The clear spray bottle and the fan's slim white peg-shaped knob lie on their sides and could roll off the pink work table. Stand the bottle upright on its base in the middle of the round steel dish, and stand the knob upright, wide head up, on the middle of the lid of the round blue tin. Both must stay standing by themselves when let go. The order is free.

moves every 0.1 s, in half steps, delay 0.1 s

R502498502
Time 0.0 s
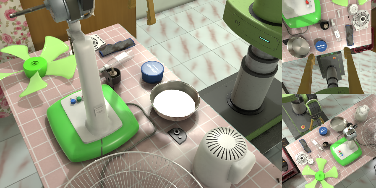C547 R504613434500600500447500585096e616478486

R502502500
R502512500e464524483
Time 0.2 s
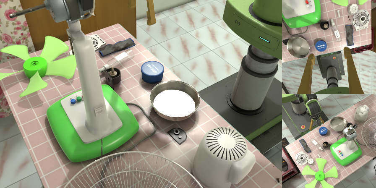C547 R504613434500600500447500585096e616478486

R500528500e466540483
R500540502e464552483
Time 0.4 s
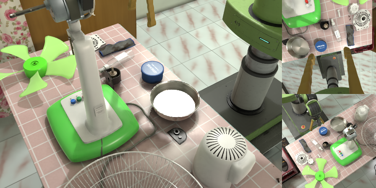C547 R504616434500600500447500585096e616478486

R502550502e460554481
R502550502e462554481
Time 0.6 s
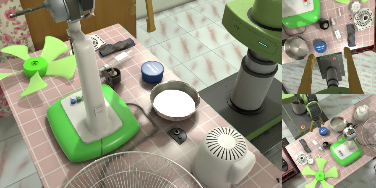C547 R503621434500600500447500585096e616483486

R502544500e464552483
R502538500e466550485
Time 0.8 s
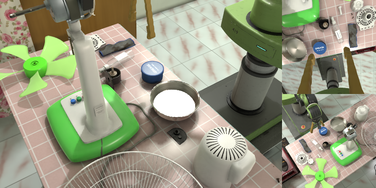C547 R503626434500600500447500585096e615488486

R502536500e468550484
R502538502e468550484
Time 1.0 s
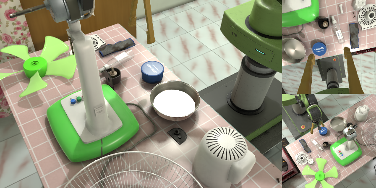C547 R504630434500600500447500585096e615492486

R502538502e468550484
R502538502e468550484
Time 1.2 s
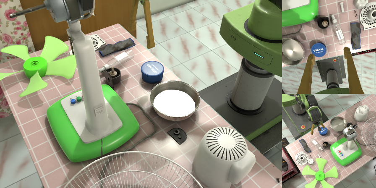C547 R504635434500600500447500585096e615496486

R500536500e468550484
R502530500e472548486
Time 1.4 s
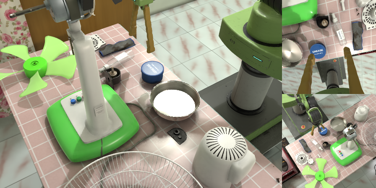C547 R504639434500600500447500585096e615501486

R502516502e474540488
R502504502
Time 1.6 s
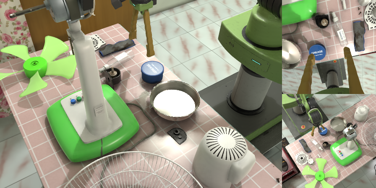C547 R504642434500600500447500585096e615505486

hold
hold
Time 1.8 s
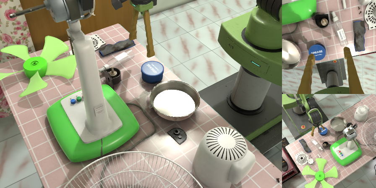C547 R504642434500600500447500585096e616507486

hold
hold
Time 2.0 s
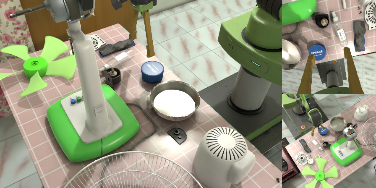C547 R504642434500600500447500585096e616507486

R488502504504496494462
R472506508508492488500
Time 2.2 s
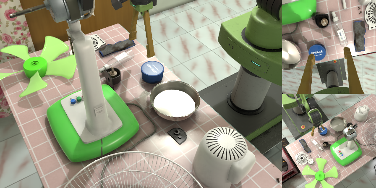C547 R504642434500600500447500585096e616507486

R454512511512488484500
R448512515516486480500
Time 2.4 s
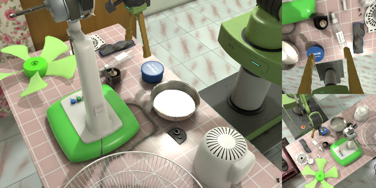C547 R500644435506600503444501583094e611508484

R442514515518486478500
R446512513518486480500
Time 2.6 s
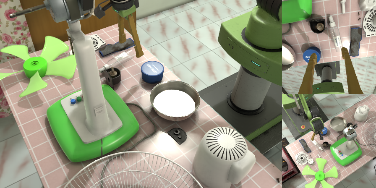C547 R494645437513599510440500580078e602511481

R454510513516488484500
R464508509512490488500
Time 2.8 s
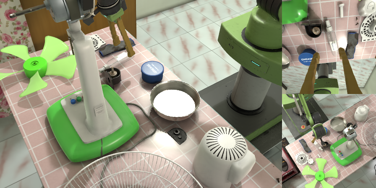C547 R488647438520597516436500577060e593515477

R474504508510492490500
R482502506506494494500
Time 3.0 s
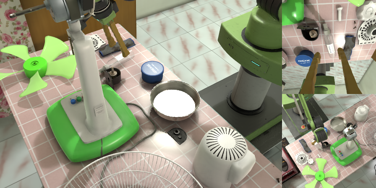C547 R484648439523595520433500574058e586518475

R490500504504498498500
hold
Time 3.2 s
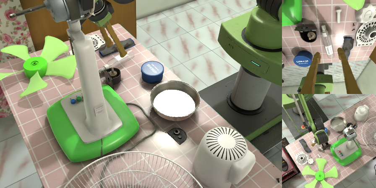C547 R482648440525594523432500573058e583520473

R502498500
hold
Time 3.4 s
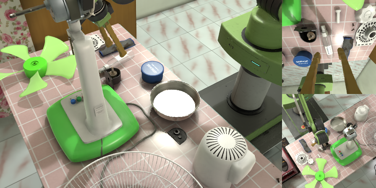C547 R482648440525594523432500573058e582520473

hold
hold
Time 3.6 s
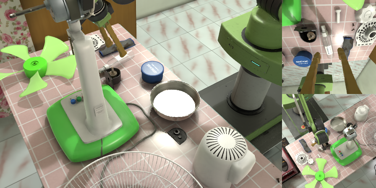C547 R483648439525594523432500573058e582520473

hold
R502496502
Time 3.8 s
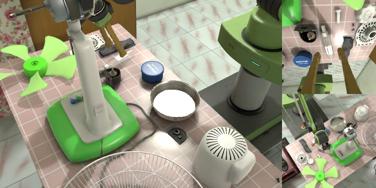C547 R483648439525594523432500573058e582520473

hold
hold
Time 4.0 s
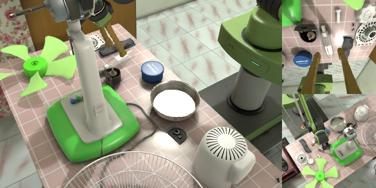C547 R483648440525594523432500573058e583520473

hold
R502516500
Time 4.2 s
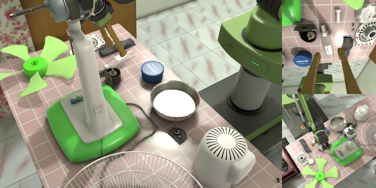C547 R483648440525594523432500573058e583520473

R502536500
R500544500
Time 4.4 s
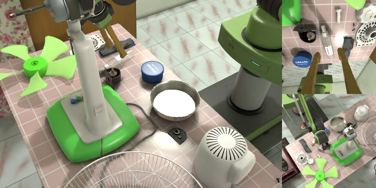C547 R483650440525594523432500573058e582521473

R502538500
R502532500
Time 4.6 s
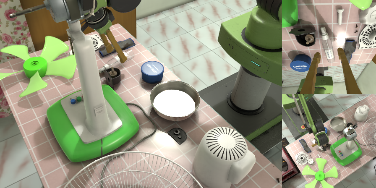C547 R483655440525594523432500573058e580522472

R502524500
R500520500
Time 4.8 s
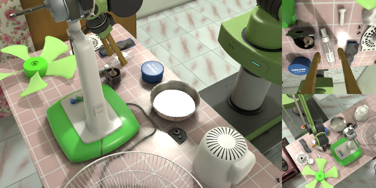C547 R483659439525594523432500573058e578523471

R500516502
R500510502
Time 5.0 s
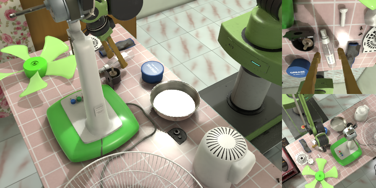C547 R483661439525594523432500573058e577524471

hold
R502498500
